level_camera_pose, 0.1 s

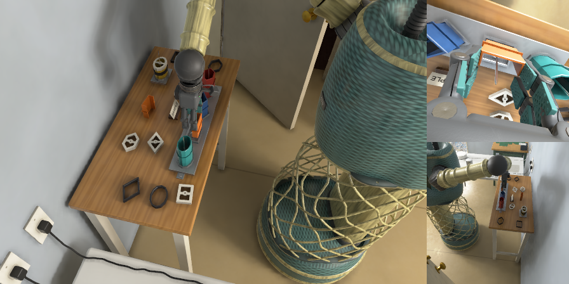R -60 862 743, 0 100 0, -22 0 -97, 55. Base. Camera 1811, 1 80 60, 100 -1 0
R485716436500600500478500403055 B500500500

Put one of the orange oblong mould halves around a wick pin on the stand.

R485717436500600500478500403048
